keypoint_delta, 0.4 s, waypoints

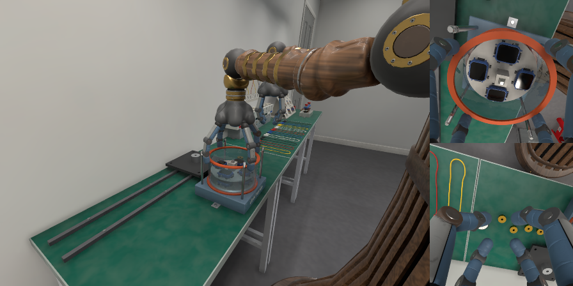R 253 201 877, 0 100 -1, -89 0 -45, 50, tips 0 -35 179, 35 0 179, 0 35 179, -34 0 179. L 64 258 606, 0 100 0, 90 0 45, 175, tips 0 98 180, 97 1 179, 0 -96 180, -97 1 180. Camera 1205, 0 34 94, 100 -1 0

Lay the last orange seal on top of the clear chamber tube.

R450516486495500497502500504t500500500i500500500m500500500r500500500 L500499500504499502496499498t500502500i503500500m500498500r497500500
